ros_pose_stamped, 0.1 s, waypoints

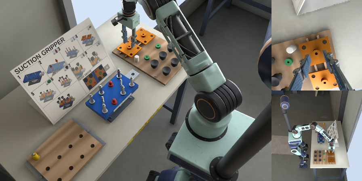R 558 -329 877, 0 0 -100, 99 -15 0, 42. Base. Camera 43 483 1794, 29 -50 -82, -86 -51 0
pose: {position: {x: 0.5576, y: -0.3295, z: 0.8766}, orientation: {x: -0.758, y: -0.652, z: -0.001, w: 0.002}}
gripper: {position: 0.0423}
base: {forward: 0.0000, left: 0.0000, turn_left: 0.000}

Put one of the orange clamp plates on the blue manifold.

pose: {position: {x: 0.5566, y: -0.3278, z: 0.8506}, orientation: {x: -0.760, y: -0.650, z: -0.002, w: 0.002}}
base: {forward: -0.0005, left: 0.0003, turn_left: 0.000}
